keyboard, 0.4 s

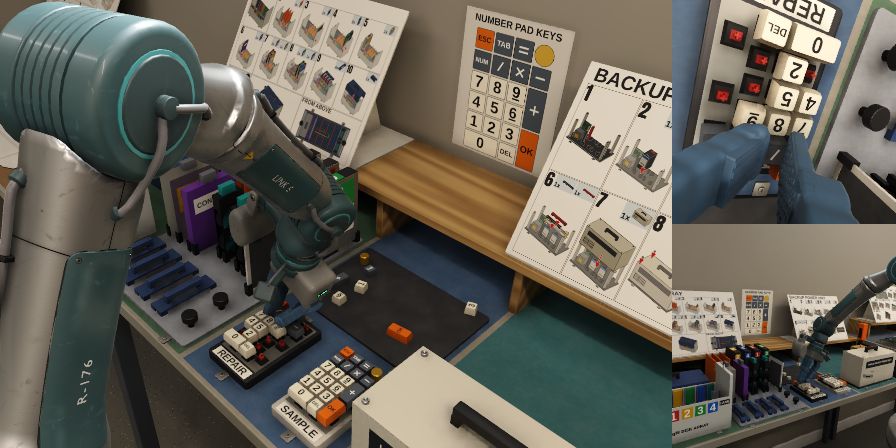R -91 649 724, -27 92 28, -64 -39 66, 12. Base. Camera 699, 0 57 82, 100 0 0

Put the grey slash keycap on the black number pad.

> z15
